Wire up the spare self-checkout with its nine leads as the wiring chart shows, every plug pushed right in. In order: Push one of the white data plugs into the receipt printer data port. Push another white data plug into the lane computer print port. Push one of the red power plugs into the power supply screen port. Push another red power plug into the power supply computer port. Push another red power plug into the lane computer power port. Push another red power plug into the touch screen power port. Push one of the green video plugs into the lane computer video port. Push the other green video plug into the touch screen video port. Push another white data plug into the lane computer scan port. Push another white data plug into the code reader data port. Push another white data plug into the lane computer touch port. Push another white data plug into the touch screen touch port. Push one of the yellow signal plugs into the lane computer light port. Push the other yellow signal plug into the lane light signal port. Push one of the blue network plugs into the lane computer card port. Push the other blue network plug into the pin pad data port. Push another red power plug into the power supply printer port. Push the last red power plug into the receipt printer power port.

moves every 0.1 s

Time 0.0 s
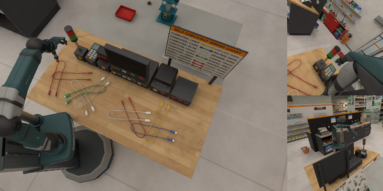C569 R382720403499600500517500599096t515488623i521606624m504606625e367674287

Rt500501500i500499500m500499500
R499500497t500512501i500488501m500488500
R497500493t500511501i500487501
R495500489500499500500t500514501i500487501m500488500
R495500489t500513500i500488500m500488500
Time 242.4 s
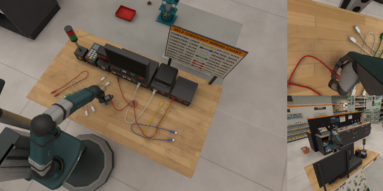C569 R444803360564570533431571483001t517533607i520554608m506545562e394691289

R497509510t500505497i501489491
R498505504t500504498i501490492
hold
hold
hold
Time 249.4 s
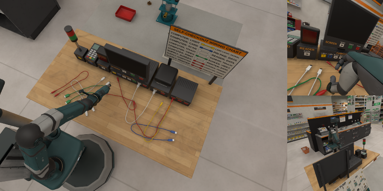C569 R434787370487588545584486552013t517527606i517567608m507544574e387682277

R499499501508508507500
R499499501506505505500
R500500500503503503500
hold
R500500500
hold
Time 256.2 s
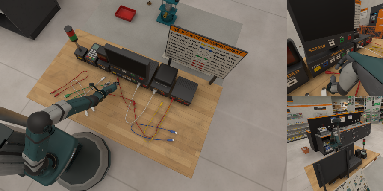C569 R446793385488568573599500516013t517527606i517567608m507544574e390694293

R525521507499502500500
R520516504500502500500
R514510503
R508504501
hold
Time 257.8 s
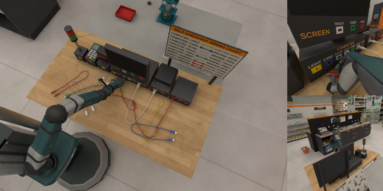C569 R454808400487568572598501518013t517527606i517567608m507544574e397709305

R499514500
R500509499500500499500
hold
Ri500498499
Rt500503499i501495499m500500498
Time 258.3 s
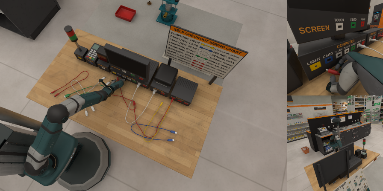C569 R454810400487568572598499518013t518527606i518566607m507543573e398711307

Rt500507498i501492497m500500497
Rt500513495i502488495m500500497
Rt501516493i502486493m500500497
Rt501513495i502489495m500500497
Rt501512495m500500497
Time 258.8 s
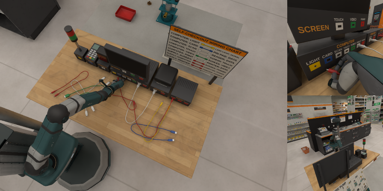C569 R454810400487568572598499518000t519536604i519558605m506544569e398711306

Rt501512494i502488494m500500497
Rt501513494i503487494m500500497
Rt501514493i501486493m500500497
R498502500t501515492i499485492m500500497
R498495500
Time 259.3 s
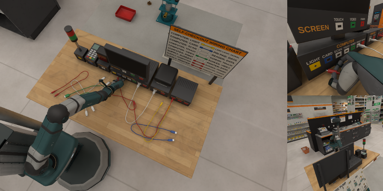C569 R454810400487568572598500518000t519536605i520558607m506544565e398711306

R500486499501501501500m500501498
R507478490503503501500t501514492i501486492
R516475479506506500500t501510494i500490494m500501498
R523481468509509500500t500506496i499493496
R529487461511512501500
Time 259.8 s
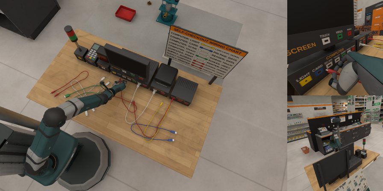C569 R461800390494561579600499508000t518536606i518557607m506545562e398705301

R531491458512513501500t501508496i502491495
R531492458512512500500t501510495i502490495
R530492460512512499500t501512494i502489494
R528493463511511499500t501513493i502487493
R521495471508508500500t501515492i503486491
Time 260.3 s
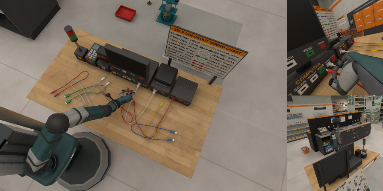C569 R477795371512544589599500487000t518536606i518557608m506545562e404703293

R514497480505505500500t501514492
R508498490503503500500t501512493i502488492
Rt501508496i502492495
Rt500506497i499493496
Rt501507496
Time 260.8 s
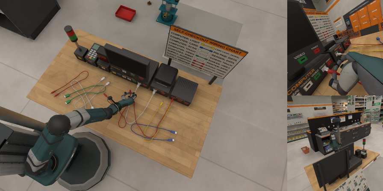C569 R479794367515540590599500483001t517535606i519557608m506545562e406703291

hold
hold
hold
hold
B503500500
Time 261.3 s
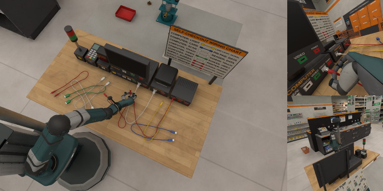C569 R479794367515541590599500483001t517535606i518557608m506545562e406703291

B513500501
B529500502
R502501499500500500500 B544500503
B554500504
R500500500 B558500504
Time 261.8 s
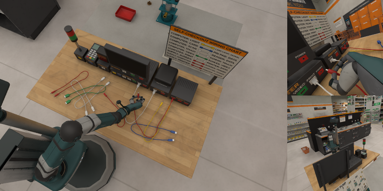C569 R496794360515541590599500484001t517535606i518557608m506545562e420703284

B557500504
B550500504
B539500503
B523500502
hold
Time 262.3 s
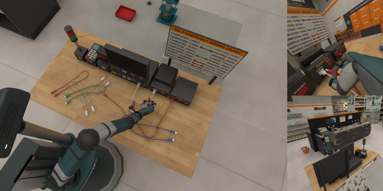C569 R513794352513541590599500485001t517535606i518557608m506545562e440703275

hold
hold
hold
hold
hold
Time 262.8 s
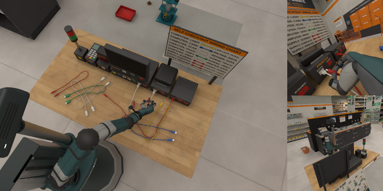C569 R512794352514541590599500485001t517535606i518557608m506545562e440703275

R507496497498501502500
R516491493496503505500
R526484488494505508500t501508496i502493496m500500501
R535480485492506511500t500507496
R541479482490507513500t501508496
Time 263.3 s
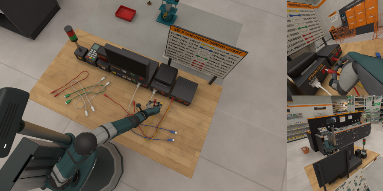C569 R524788348514551585597511478001t517536606i520557608m506545563e440699270

R544483481490507514500t501509495i501491495
R546494479490507515500t501511494i501490494
R546507479490507515500t501513493i501488493
R545518480490507515500t502514492i502487492
R543524481491506514500t502516490i501485490
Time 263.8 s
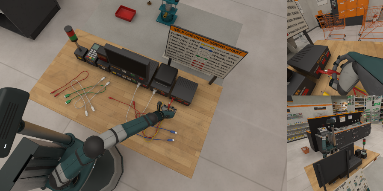C569 R547790338508567574588531463000t516536606i522557608m506545563e448705267

R538524487493505512500t503516490
R532522495495503509500t503517490i501484490
R525518506497501505500
R519515514499499502500
R513511517
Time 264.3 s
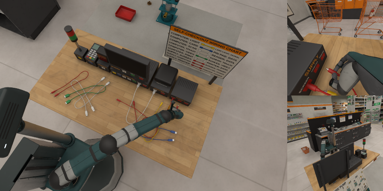C569 R560801340501573568582538458000t517536606i518557608m506545563e460725271

R509508515500499500500
R504504509
hold
Rt503515491i503485490
Rt502511494i502489493m500500499
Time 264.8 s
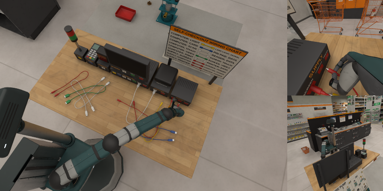C569 R561802343501573568583538459000t517536606i519556608m506545563e462732273

Rt502507496i502492495
hold
R500499499
R497496494t501508496
R494493488500501499500
